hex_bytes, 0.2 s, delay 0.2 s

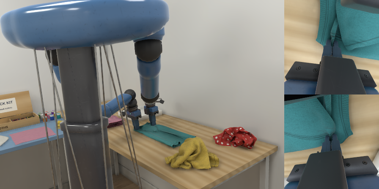R 33 551 1686, 7 100 6, -59 -1 81, 7. L -75 549 1616, 11 99 9, 59 1 -81, 6. Base. Camera 1368, -1 20 98, 100 7 0

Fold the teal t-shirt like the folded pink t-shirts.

80A7FB809800800800ECB7FA8037FF800800800EDE800800800
